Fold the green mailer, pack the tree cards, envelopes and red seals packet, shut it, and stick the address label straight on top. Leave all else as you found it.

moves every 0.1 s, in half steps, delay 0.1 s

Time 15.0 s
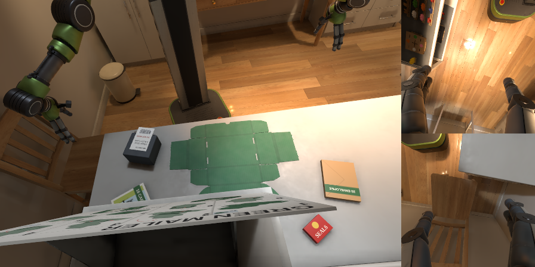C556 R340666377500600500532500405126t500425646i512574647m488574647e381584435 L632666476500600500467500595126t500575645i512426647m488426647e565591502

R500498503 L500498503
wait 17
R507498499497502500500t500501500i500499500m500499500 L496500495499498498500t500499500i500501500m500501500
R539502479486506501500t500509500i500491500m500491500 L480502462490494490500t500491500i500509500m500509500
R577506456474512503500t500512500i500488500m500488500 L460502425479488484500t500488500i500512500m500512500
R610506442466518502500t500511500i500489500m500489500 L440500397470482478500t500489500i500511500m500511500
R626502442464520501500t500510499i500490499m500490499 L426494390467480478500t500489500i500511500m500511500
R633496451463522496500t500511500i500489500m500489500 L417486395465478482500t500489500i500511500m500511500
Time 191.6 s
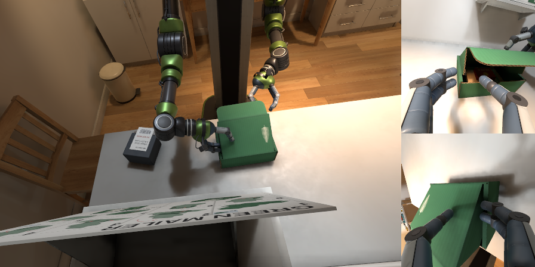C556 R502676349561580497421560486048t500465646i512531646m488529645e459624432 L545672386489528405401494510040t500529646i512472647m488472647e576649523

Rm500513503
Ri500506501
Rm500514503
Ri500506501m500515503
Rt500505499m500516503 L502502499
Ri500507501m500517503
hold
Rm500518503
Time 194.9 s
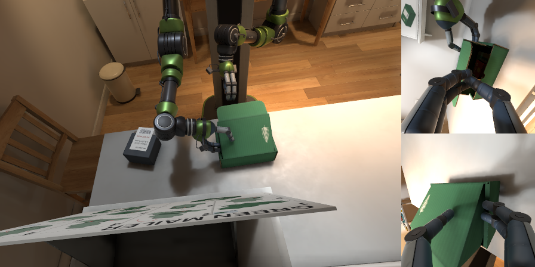C556 R502675349560580497421559487050t500466646i512534647m488531646e459624432 L511660392506541409482590539000t500503643i512498645m488499646e572656488

Rm500532500 L468500490501506476500t500502501i500498501m500498501
L486500496m500499500
Rm500533500 Lm500499500
Ri500504500 Lm500499500
Rt500500499m500533499 Lt500502500
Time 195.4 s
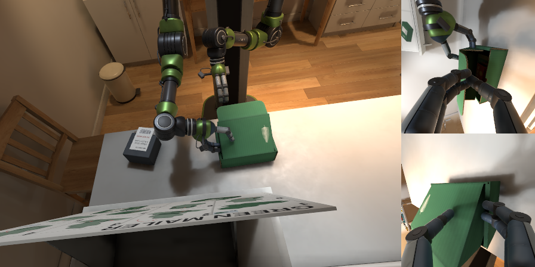C556 R502675349560580497421559487050t500466646i512534647m488531646e459624432 L505660390509540409496591540000t500504643i512497646m488497646e564655482

Rm500534499
Ri500503500
Rm500534499 L502500499
L502502499
Ri500502500m500535499
hold
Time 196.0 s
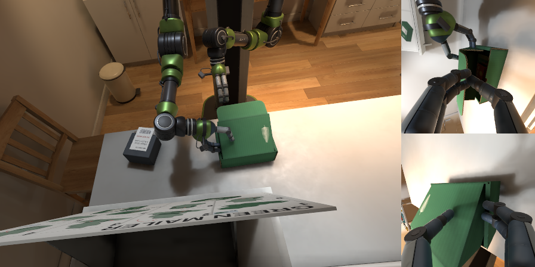C556 R502675349560580497421559487050t500466645i512535646m488532646e459624432 L505660390509540409496591540000t500505643i512497646m488497646e564655482

Ri500501501
hold
Ri500500501
Rt500500501m500536499 L500500497
L501498492i500501500
L503498485
Rt500501500 L503502482
Ri500500499 L503506482
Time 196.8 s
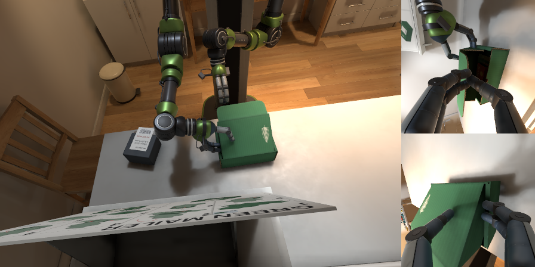C556 R502675349560580497421560487050t500465646i512534647m488532646e459624432 L506660388509541409496591540000t500506643i512497646m488497646e563655481

Ri500500499 L502508483
L503508485
Ri500499500 L501510486t500500501
L501516486
R501522507500498500500m500536498 L503522487497500500500t500499500
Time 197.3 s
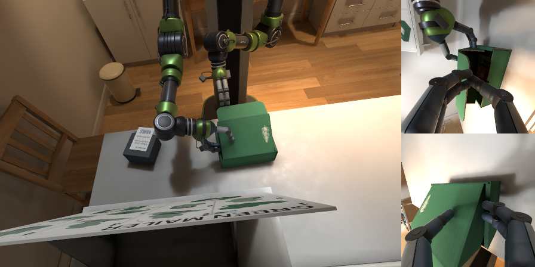C556 R502675349561579497421560487050t500465646i512533646m488533646e459624432 L506662386509541409496591540000t500507644i512499645m488499645e563655481

L502528490494500499500
L502532493492500499500
L501534494489500499500
Rm500536498 L502536490i500498501
Rt500502499 L501538486
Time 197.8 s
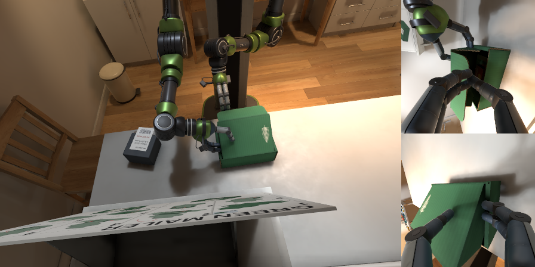C556 R502675349561579497421560487050t500465646i512533646m488532646e459624432 L506668385509536407496593535000t500506644i512498645m488498645e565655483

L502538477500500500500
L505538471506500501500
Rt500502500 L504532463514500501500
L504528458520500502500
L505520455523500502500
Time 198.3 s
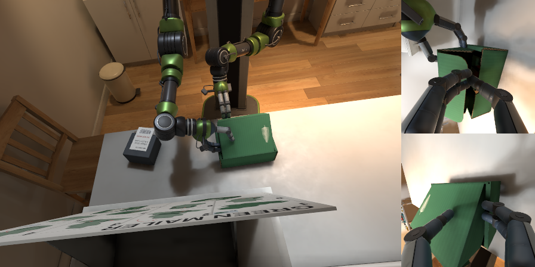C556 R502675349560580497421560487050t500465645i512533646m488532646e459624432 L507675379509541409496591540000t500506644i512498645m488498645e564655480

L503514453523500502500
L504506466517500502500
hold
Rt500503500
hold
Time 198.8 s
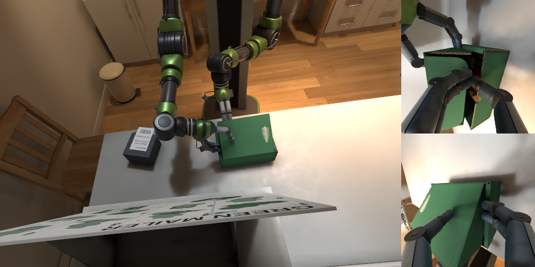C556 R502675349561579497421560487050t500466645i512533646m488532646e459624432 L507678373508550414495586550000t500506644i512498645m488498645e560653475

L500498497
hold
R503524507499500508500
R511526507498502523500
R513528507496502537500
R513530507495504545500 L500500503
R511532507497504547500 L503500510
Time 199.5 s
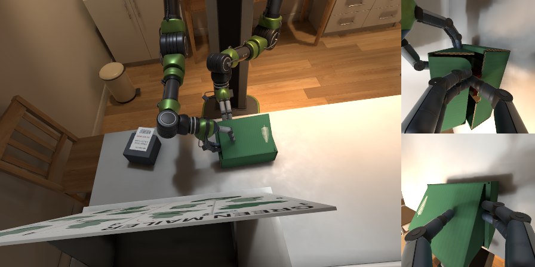C556 R503676349550586495414549487050t500466645i512533646m488533646e463627435 L507677373508550414495587550000t500506644i512498645m488498645e560653475

R509534505497504547500t500502501 L509500521
R508536507497504547500 L528494531
R505538506495504548500m500534499 L554486541
R504538505495504548500i500497500 L581478545
R502540506496504549500t500500501 L600472540
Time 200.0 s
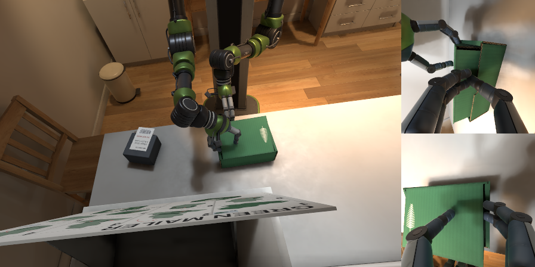C556 R505678349520598491402519489050t500468646i512535647m488534646e470629438 L513676379508550414495587550000t500506644i512497646m488497646e566655481

R501538504497504541500m500530499 L588474529
R504526505497502525500t500504499i500499501m500505499 L557482516i500501500m500501500
Rt500517495i500489499m500480502
Rt500528490i500478494m500466501 L506498501t500499500
Rt500532487i500476492m500465499
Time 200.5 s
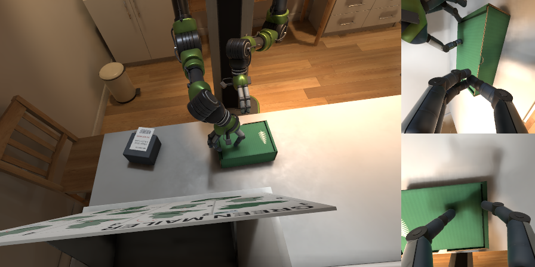C556 R506680349500599488400499491059t500469645i512530646m488561647e474630438 L526672384508550414495586550000t500506644i512497646m488497646e572656488

R490518503t500524491i500483495m500476497
Rt500511498i500490499m500482497
Rt500471510i500529508m500498500
Rt500469510i500537509 L502498506
R504506505501500502500t500465510i500543508 L502498506
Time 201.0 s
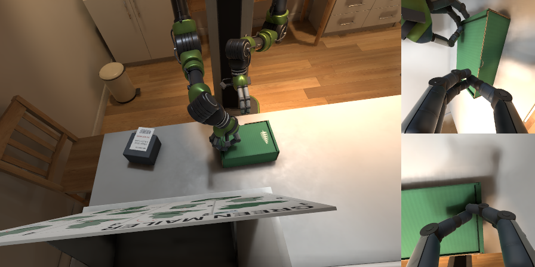C556 R504682349498599488400497491015t500491638i512513642m488533646e474630439 L526672384508550414495587550000t500506644i512497646m488497646e572656488

Rt500471506i500531503 L503500503t500499500
Rt500474504i500529502
Rt500476503i500506500
Rt500476503i500489500
Rt500476503i500485500
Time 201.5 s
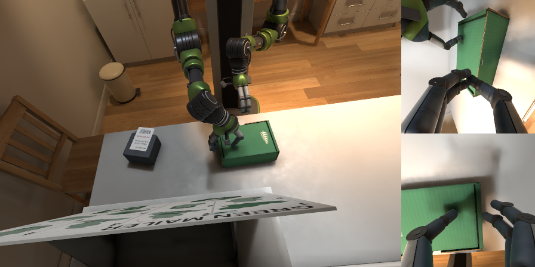C556 R504680349499599489400498491052t500471643i512547647m488533646e474630438 L526672384508550414495587550000t500506644i512497646m488497646e572656488

Rt500484503i500498499m500499500 Lt500499500
R508516507t500500502i500497499m500495500 L511496494502494509500
R508508507t500508501i500490500 L517490486506484521500m500501499
R505490506t500503501i500488500m500495500 L525484477510476531500
R501470504t500504501i500488500m500499500 L525480474513474536500
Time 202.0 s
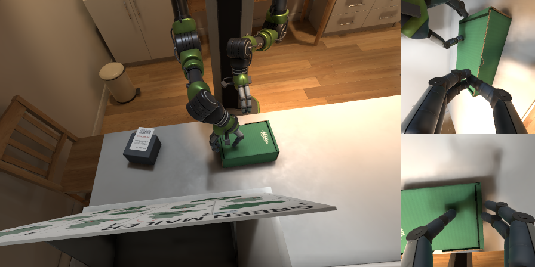C556 R505680349499599489400498491043t500472645i512533647m488530647e474630438 L528671383509552415487585551000t500505644i512497646m488497646e572656487

R501444504t500501500i500499500m500498500 L525478474512472537500
R500422503t500507498i500497499m500494499 L525478477512472537500t500499500m500502500
R481426515495494507500t500501500i500499500m500499500 L528480477512472537500
R454444529486484514500t500502500m500498500 L527482476512472537500
R430464541481476521500t500513496i500489497m500490497 L528484475512472537500m500501499
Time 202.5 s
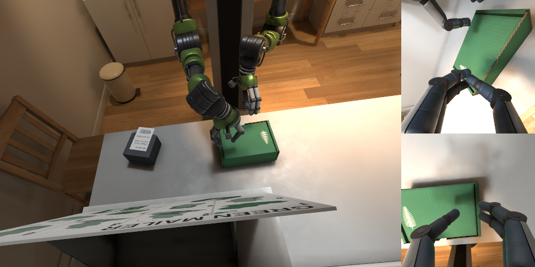C556 R505670349497599488401496490033t500476645i512526646m488526646e475629438 L533668378511561422458574552000t500505645i512497646m488497646e570655483

R420474547477472526500t500500501i500497500m500497500 L527486473512472537500
R420476547477472526500t500508498i500493499m500493499 L528488475512472537500
R420476547476472527500t500493502i500503501m500502501 L527492476512472537500t500498499
R421478546475474526500i500502501m500502501 L528496475512472537500
R424480546473474527500 L528500475512472537500
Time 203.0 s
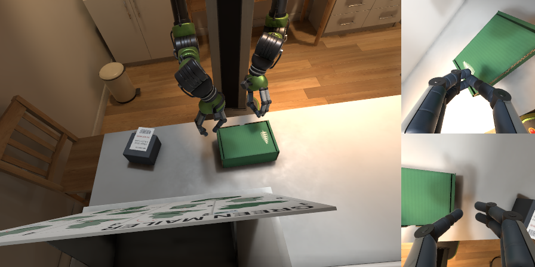C556 R487662358484594469407475473023t500480644i512521646m488520646e470641452 L539665372507571430428552546000t500505644i512497646m488497646e570655476

R424484546472476525500 L528502475512472537500
R426486545472476525500 L528502475512472537500
R427488544472478525500 L528500475512472537500
R427490544473478527500 L530502476512472537500
R426492542477476529500 L530502476510472538500
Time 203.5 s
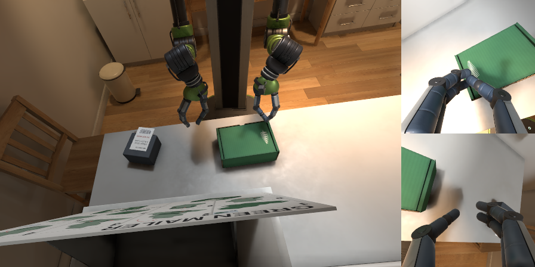C556 R471659367476581447419452465030t500476645i512523646m488523647e466649467 L545666366501579438409526532000t500505644i512497646m488497646e571654472

R424494543480474529500 L530502476510472538500
R424496543484472531500 L528502475512472537500
R423498544487472531500 L530502473512472537500
R423498544489472534500 L528502475512472537500
R420500544491472533500 L530502476512472537500
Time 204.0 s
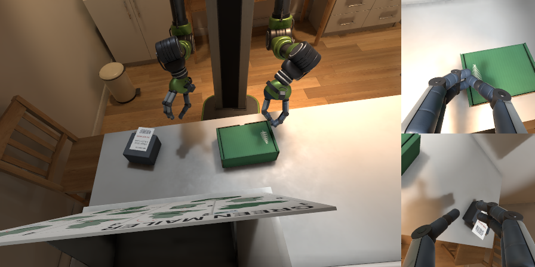C556 R455658375472567431439432459030t500476645i512523646m488523647e463653482 L551666361490582444401498514000t500505644i512497646m488497646e574653469

R418502545491470533500 L522500482507478528500
R417504547491470533500
R415506548490468532500
R414508549490468532500 L501500502501500502500
R412510550491468530500
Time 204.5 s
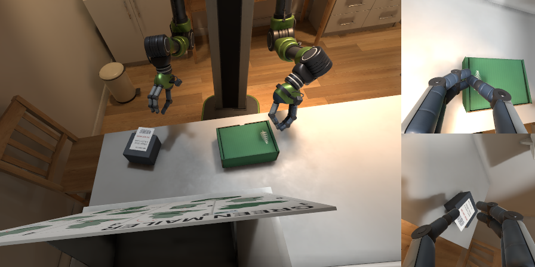C556 R438658384475555420467418454030t500476645i512523646m488523647e462655495 L554667358484583446402482502000t500505644i512497646m488497646e575653469

R411510549491468530500
R431508538493476523500
R460506524496486514500
hold
R498500504
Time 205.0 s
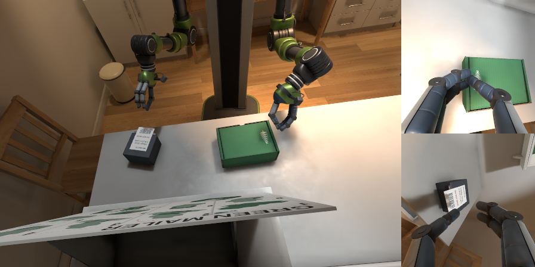C556 R423660391482547414490412454030t500476645i512523646m488523647e464656503 L554667358484583447402482502000t500505644i512497646m488497646e575653468

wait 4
L498498501
hold
hold
hold
R500534503494500502500t500504500i500495500m500495500
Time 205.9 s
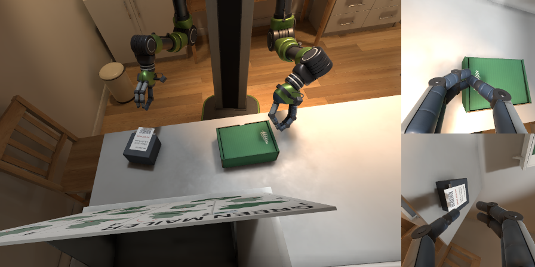C556 R423660391481547414490412454030t500476645i512523646m488523647e464656503 L554667358484583447402482502000t500505644i512497646m488497646e575653468

R498570504485500504500
R497600505480500504500t500502500i500499500m500499500
R495602504478500505500t500507498i500495499m500495499
R494592489475500505500t500502500i500499500m500499500
R493576475477500506500t500506499i500495499m500495499
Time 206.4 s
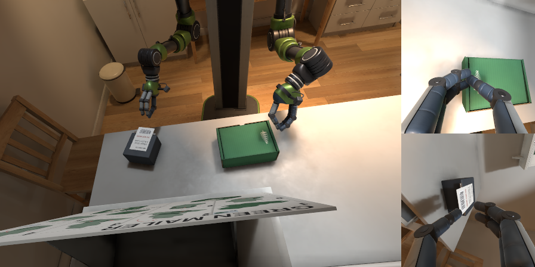C556 R422677391480535409493406465018t500482644i512517646m488517646e469655513 L554667358484583447402482502000t500505644i512497646m488497646e575653468

R490552462481500505500t500498501i500501500m500501500 L500500500
R489528455487500503500t500498501
R489512452491500502500i500502501
R491504454493500501500
R494500467
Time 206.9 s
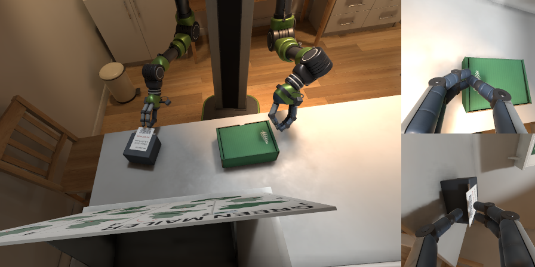C556 R420684381480525405495403475020t500481646i512518647m488518646e466655509 L554667357484583447402482502000t500505644i512497646m488497646e575653468

hold
hold
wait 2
Rt500505500i500494500m500496500
hold
Rt500505500i500494500
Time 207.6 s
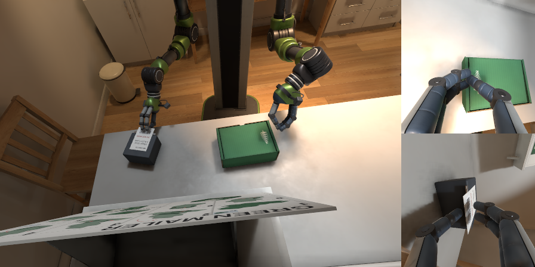C556 R420684379480524405495403476016t500483646i512516647m488517646e466655507 L554667358484583447402482502000t500505644i512497646m488497646e575653468

Rt500505500i500494500m500496501
Rt500505500i500494500m500496501
Rt500505500i500494500m500495500
Rt500505500i500494500m500494500
Rt500505500m500494500
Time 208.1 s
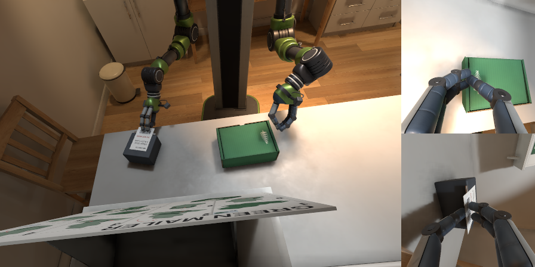C556 R420684379480524405495403476001t500490646i512508647m488511647e466655507 L554667357484583447402482502000t500505644i512497646m488497646e575653468

Rt500501500i500499499m500494500
Rt500504498i500495498m500498499
Rt500508496i500492496m500496497
Rt500512494i500489495m500494496
hold
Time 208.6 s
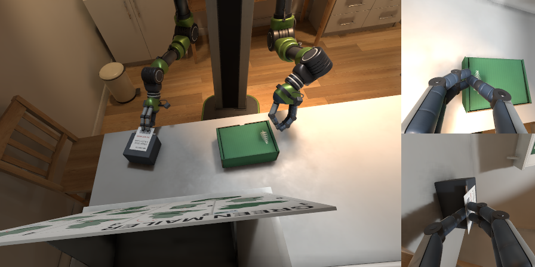C556 R420684379480524405495403476000t500492645i512506647m488507647e466655507 L554667357484583447402482502000t500505644i512497646m488497646e575653468

Rm500493497
R501498504
R504492517
R506482533
R510468551
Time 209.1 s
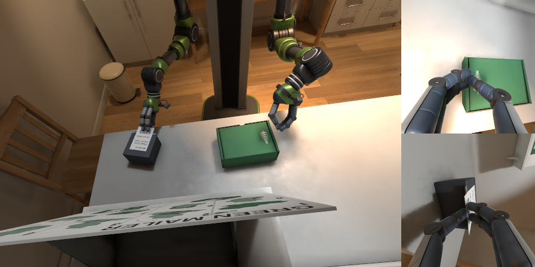C556 R420683379480524405495403476000t500493645i512506647m488507646e466655508 L554667357484583447402482502000t500505644i512497646m488497646e575653468

R512452560
R515438560
R515430560
R521424555
R531426547498498501500
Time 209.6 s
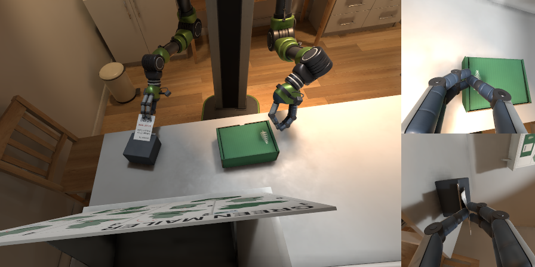C556 R422672392480525405495403476000t500494644i512506647m488507646e471654518 L554667358484583447402482502000t500505644i512497646m488497646e575653468

R554438526498496501500
R579454505498492501500
R603472484500490500500t500507497m500494497
R617482470500488500500t500505498i500491496m500495498
R626488462499488498500
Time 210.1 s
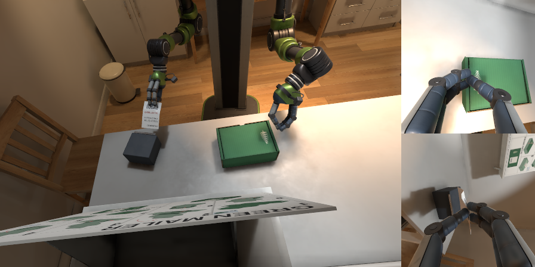C556 R437662394483525405496403476000t500494645i512506647m488507646e469653523 L554667358484583447402482502000t500505644i512497646m488497646e575653468

R629490460499488498500t500506498
R629492460499488498500t500507497i500490496m500494497
R628494461500488500500t500509496m500493497
R628496461500488500500i500489495
R629498462500486500500t500508497i500491496m500494498
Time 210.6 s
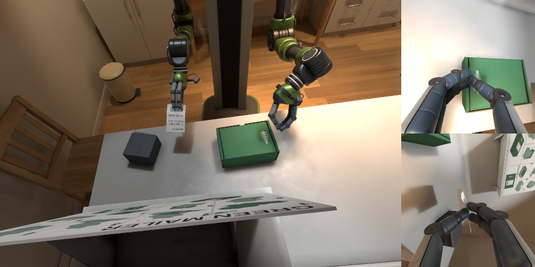C556 R461660387490524403497403476000t500493645i512506647m488507646e463654519 L554667357484583447402482502000t500505644i512497646m488497646e575653468

R629498460500486500500t500506497m500495498
R629500460500486500500t500508497m500494498
R629502460500488500500t500509496i500490495m500493497
R631502461500488500500t500506498i500492497m500495498
R629504462500486500500t500506497i500491496
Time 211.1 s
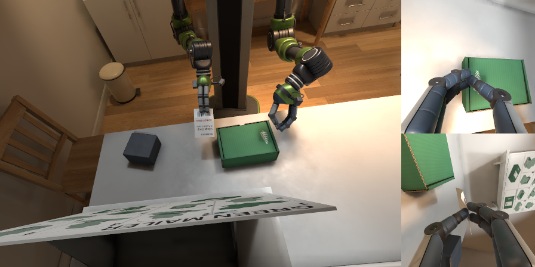C556 R491661377499524403500403476000t500494645i512505647m488507646e464656503 L554667357484583447402482502000t500505644i512497646m488497646e575653468

R628506461500486500500t500508497m500494498
R628506461500486500500t500507497m500495498
R622506463500488500500m500494497
R585504475t500509496i500490495m500493497
R545502489i500489495
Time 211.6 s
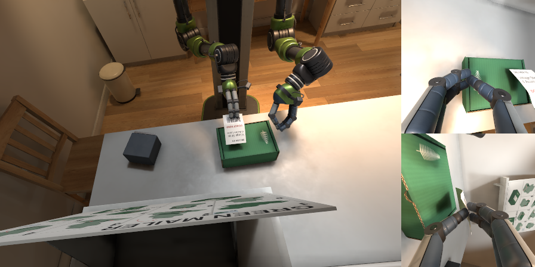C556 R518662369507524403503403476000t500493645i512505647m488507646e472654489 L554667357484583447402482502000t500505644i512497646m488497646e575653468

Rm500493497
Rt500506497i500492496m500495498
R497498503500498497500
R498498501
hold
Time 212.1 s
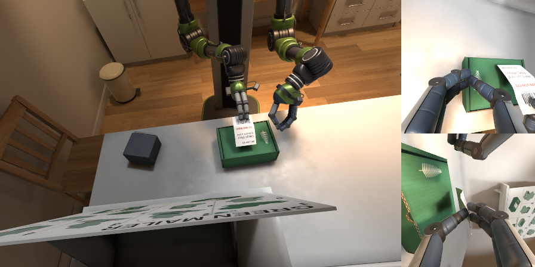C556 R522662368509524403502403476000t500493645i512505647m488507646e473654488 L554667358484583447402482502000t500505644i512497646m488497646e575653468

hold
R500516487504500502500 L477502488503502507500
R500532477508500501500 L456508474509506514500
R500544477515500503500 L437512461514510520500
R499546486521500501500 L434514456516510523500
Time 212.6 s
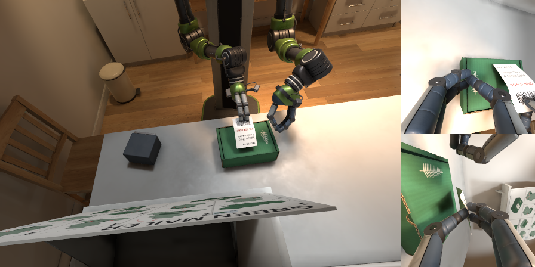C556 R522665365509527404503404473000t500493645i512505647m488507646e474653485 L550668355479584450403478503000t500505644i512497646m488497646e574652463

R499542498528500503500 L434512456516510523500
R498534507532500502500 L433512459515510524500
R500520510525500503500 L434512460515512524500
L434514463516510523500
L436520472515508516500
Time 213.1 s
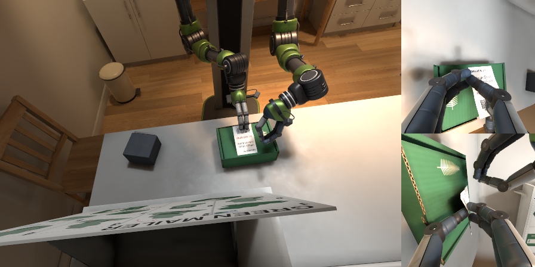C556 R522674365508544411504410456000t500493645i512505647m488507646e476652480 L536671346461584462408461507000t500505644i512497646m488497646e573647449

L438526483515504509500
L448530496513502503500
L460532501510500502500
R498502501 L477532503
R500504500 L488532504
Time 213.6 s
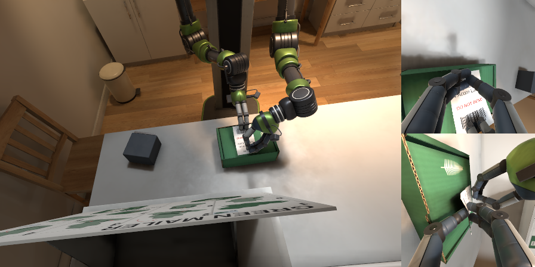C556 R522674365508545411504411455000t500493645i512505647m488507646e477652480 L525677343455585471411455505000t500505644i512497646m488497646e570644444

R499506498 L498528507
R499504498 L500524510m500502500
L499526514m500500501
R499504498i500490496 L497528515502500499500
Rt500508497i500489495m500494497 L496526514m500496502
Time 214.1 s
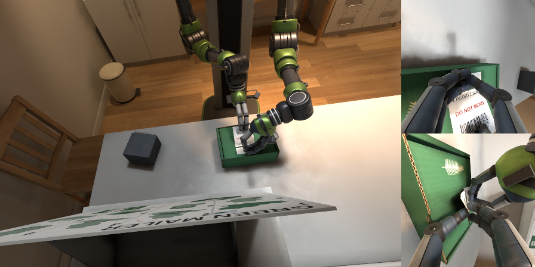C556 R522675365508545411504411455000t500493645i512506647m488507646e477652480 L524681343455584471411454505000t500507645i512497646m488502643e570644445

Rt500509497m500493497 Lt500497499
Lt500497499
Lt500498499m500493504
Ri500488495
Lt500486493i500509495m500501500
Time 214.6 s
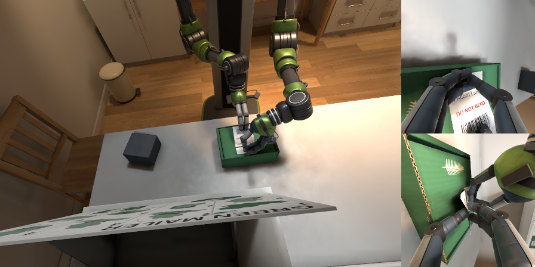C556 R522675365508545411504411455000t500494645i512506647m488507646e477652480 L524681344455584471411454505000t500508645i512498646m488504642e570645445

R498500501 Lt500475485i500517490m500509495
Lt500470479i500522486m500514491
Lt500471481i500520488
R499500498 Lt500473482i500518489m500514492
R500500500 Lt500473483m500515492
Lt500474483m500514492
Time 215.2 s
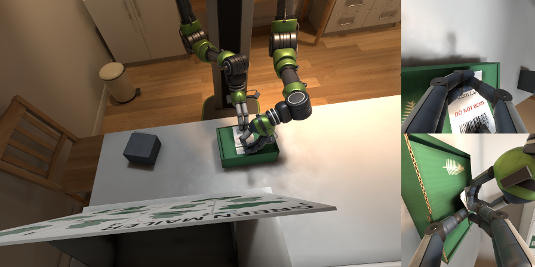C556 R522675365508545411504411455000t500494645i512505647m488507646e476652480 L524681344455584471411454505000t500504642i512502643m488505641e570645445

Lt500475483i500517489
Li500516490m500513492
Lt500476483m500512492
Rt500504498i500494497m500497498 Lt500475483m500513492
Rt500499500i500499500m500499500 Li500516489
